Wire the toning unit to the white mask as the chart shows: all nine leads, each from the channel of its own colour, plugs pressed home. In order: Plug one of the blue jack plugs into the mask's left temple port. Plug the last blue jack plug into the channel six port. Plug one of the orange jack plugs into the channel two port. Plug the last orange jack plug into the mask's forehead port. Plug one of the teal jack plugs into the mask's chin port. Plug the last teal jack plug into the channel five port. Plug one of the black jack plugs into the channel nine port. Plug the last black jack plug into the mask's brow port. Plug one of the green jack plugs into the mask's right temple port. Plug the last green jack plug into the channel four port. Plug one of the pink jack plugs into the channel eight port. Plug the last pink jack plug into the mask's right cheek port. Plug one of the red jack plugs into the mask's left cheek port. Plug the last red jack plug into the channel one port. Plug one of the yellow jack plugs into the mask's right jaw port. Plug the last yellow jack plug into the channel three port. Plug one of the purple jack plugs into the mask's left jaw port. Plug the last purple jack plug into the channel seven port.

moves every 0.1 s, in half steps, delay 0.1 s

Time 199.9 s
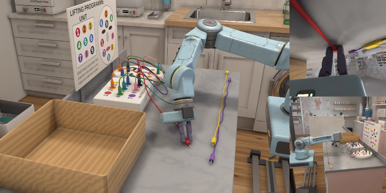C526 R536636447512582443598500521011e564576549

R498490505503500501500
R495478512505500502500
R486460521515498504500
R472444529525496505500e508432476
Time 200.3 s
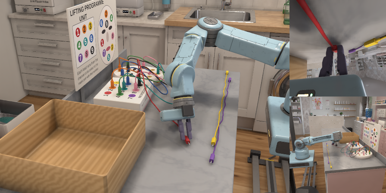C526 R535633449512583446598500521011e565570548

R456430537533494508500
R444424545538492508500
R435420550538492510500
R432422552541494511500
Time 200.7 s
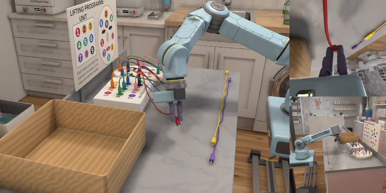C526 R525618458508595469597500526011e567551538

R428426553541494511500e510436430
R426432552541494511500e507452428
R421438557542494513500e502462423
R421442557543494514500e497474421
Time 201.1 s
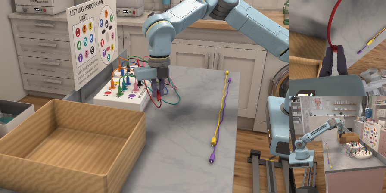C526 R509602470501600498595500530011e569540523

R416448560546494515500e491488419
R414458560546494515500e486504422
R410466562548494516500e480522423
R412472561549494518500
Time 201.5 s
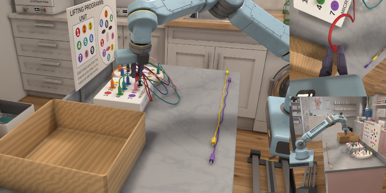C526 R491592483490595531594499534011e566540506

R421480557547494519500
R430488552549494518500
R450508538549494518500
R466522526546494517500
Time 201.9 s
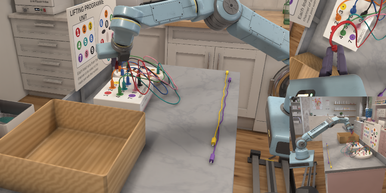C526 R475588494477577560593499537011e562548495

R480524519536496514500
R491522509522496509500
R497510504512498505500
R500502500
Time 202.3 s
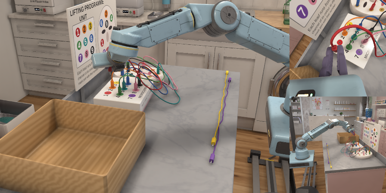C526 R471593497469559575592499540011e561550493

hold
hold
hold
R491500522
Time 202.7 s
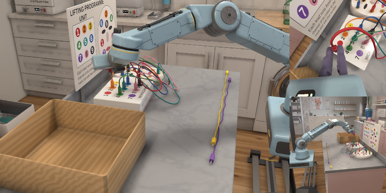C526 R471593497468558575592499540011e561550493

R483502542
R478506551
R480510546
R487526533e487520524
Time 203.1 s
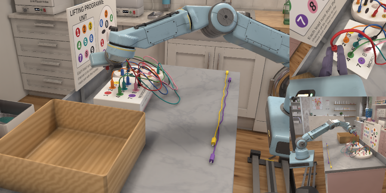C526 R467594507469558575592499539011e559552497

R492544520
R496558506
R500564500
R500560500
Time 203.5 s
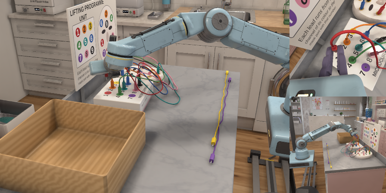C526 R466605509468558575592499540011e557557499

R501554502
R502540499
R502528499
R500518500
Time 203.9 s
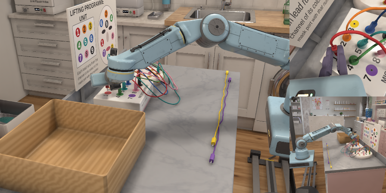C526 R467615509468558575592499540011e556561500

R500514500
R500510500
R500512500
hold
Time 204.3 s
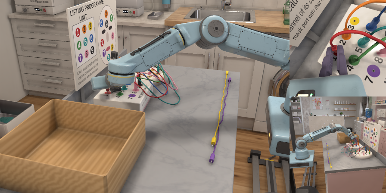C526 R467617509469558575592499539011e555562500

hold
R498512501
R498518501
R498518501e494514505
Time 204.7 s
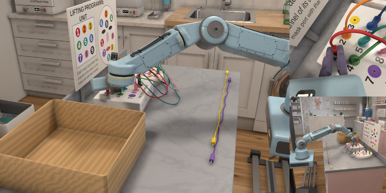C526 R467618509468558575592499539011e555563500

R498520501
R498526501
R498532501499500498500
hold
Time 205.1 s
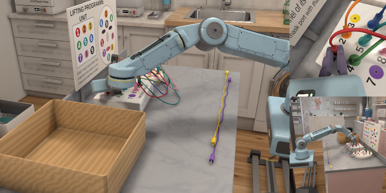C526 R467619509468557576592500539011e555564500

R498526501
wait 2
R500512500
R500500500
R500496500
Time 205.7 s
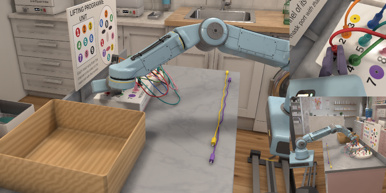C526 R467619509468557576592499539011e555564500

hold
hold
R500498500500500500510
R503500501500500500509
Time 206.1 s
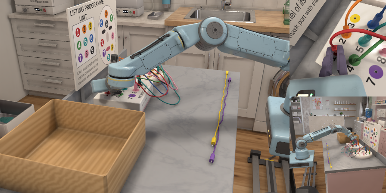C526 R467619509469558575592499539011e555563500

R503502501
R503502501
R506496495
R508488489
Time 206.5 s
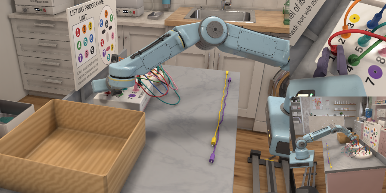C526 R467619509469558575592499539020e555562501

R507486483
R506482481
R514466473
R520446468
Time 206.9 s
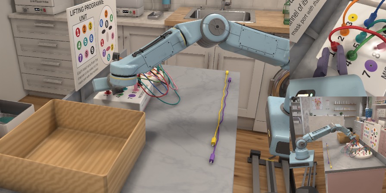C526 R469615506469558575592498539020e557558498

R527426473e522448496
R533414490500504500500e528440506
R550418515495518498500
R566432534487534495500
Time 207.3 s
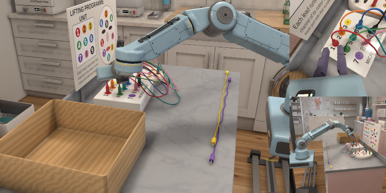C526 R476599502470558576593499537020e563545499

R576454550479548495500
R582468558474560497500
R586478560472564498500
R587484562473566500500e527470563
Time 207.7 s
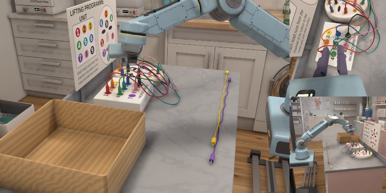C526 R492589512499570571600500501020e569536506

R587490564473566504500
R587494564475566508500
R587494564476566510500
R587496564475566512500
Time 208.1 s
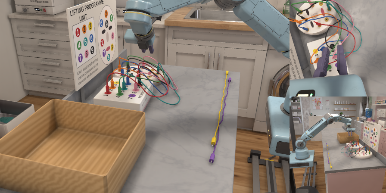C526 R511586526526583550589500455020e578528523

R585498563478564515500e572466596
R587500562482564518500
R585504563484564521500
R585504563486564522500
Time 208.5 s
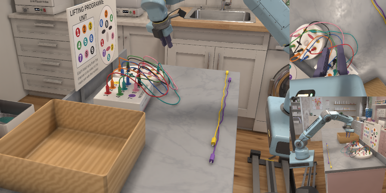C526 R530586539532592522558500419020e596520542

R584504561489564523500
R582506562492564524500
R585510563495564525500e613462525
R583512564497564526500
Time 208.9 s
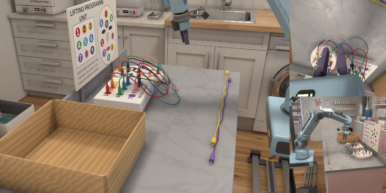C526 R548587553520598503514500401020e619511550

R582514562502564526500
R582518562506562526500
R579522561508562525500
R580526563510564524500
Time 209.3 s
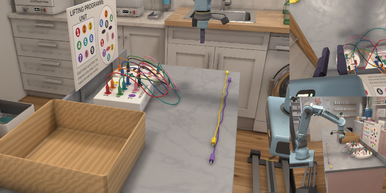C526 R566591566500600500467500406020e639503545

R580532563513564522500e548478463
R574540559516560519500e531484469
R567548554519558515500e510490475
R562552549521558514500
